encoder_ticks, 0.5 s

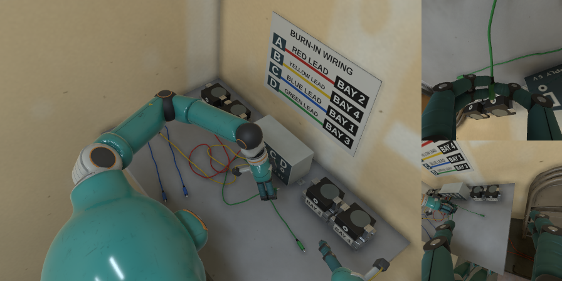R joints 99 135 -68 139 -57 46 -70, 358 -314 301, 63 38 -68, 25 -92 -28, 126, tips 0 -75 146, 12 74 147, -12 74 147. L joints 81 47 -56 111 76 -83 -51, 465 32 101, 20 -28 -94, 64 77 -9, 4, tips 0 11 129, 12 -9 130, -12 -10 130. Torso joints 467. Base. Camera -119 -468 1148, 40 55 -74, 81 -59 0
3171,3579,1275,3627,1399,2574,1248,126,0,-75,146,12,74,147,-12,74,147,2970,2582,1412,3313,2909,1109,1472,4,0,11,129,12,-9,130,-12,-10,130,467,0,0,2048

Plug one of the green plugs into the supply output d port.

3171,3579,1275,3627,1399,2575,1248,126,0,-75,146,12,74,147,-12,74,147,2934,2592,1449,3082,3028,1079,1570,0,0,0,121,12,2,125,-12,0,124,467,0,0,2048
